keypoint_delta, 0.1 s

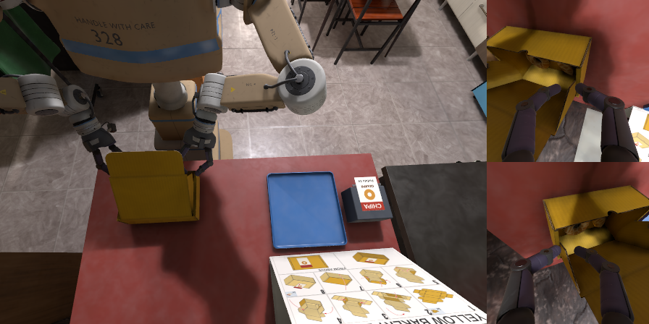R -342 678 228, 34 74 -58, 93 -37 7, 20, tips 0 -19 145, 0 18 146. L -130 678 239, -29 74 -60, 93 37 1, 22, tips 0 20 146, 0 -19 147. Base. Camera 800, 4 93 37, 100 -5 0

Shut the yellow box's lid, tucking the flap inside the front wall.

R492491503491511508506503505t500496502i500505501 L511493505501507506491500503t500503500i500497500 B500500500
